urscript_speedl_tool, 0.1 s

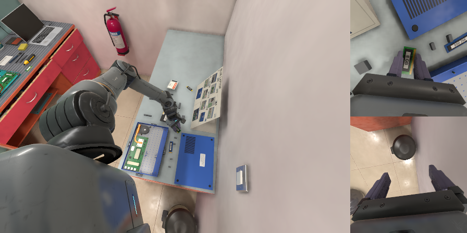R 31 800 -288, 11 99 7, 98 -9 -17, 94. L 13 943 388, 23 94 -25, -72 -1 -70, 28. Base. Head 70 63. Camera 960, 0 89 46, 100 0 0

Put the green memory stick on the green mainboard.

speedl(in_tool([0.000, 0.000, 0.000, 0.00, 0.00, 0.00]), a=5) # right
rq_move(0) # right
speedl(in_tool([0.043, 0.021, -0.122, 0.04, 0.01, -0.12]), a=5) # left
rq_move(205) # left
set_base([0.000, 0.000, 0.00])
set_head([0.00, 0.00])
